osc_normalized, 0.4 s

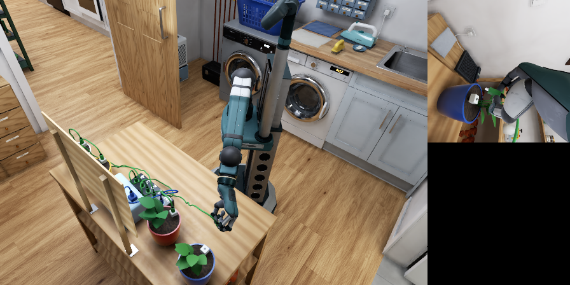R 157 758 200, 50 45 -74, -51 85 17, 4, tips 18 33 107, 18 58 108, 7 45 63. Base. Camera 170 1245 1038, 1 -73 -69, -100 -6 4

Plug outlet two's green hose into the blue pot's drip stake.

[0.134, 0.199, -0.053, -0.004, -0.377, 0.188, 1.00, 0.004, 0.025, -0.015, 0.003, -0.023, -0.014, 0.000, 0.000, 0.000, 0.000, 0.000, 0.000]
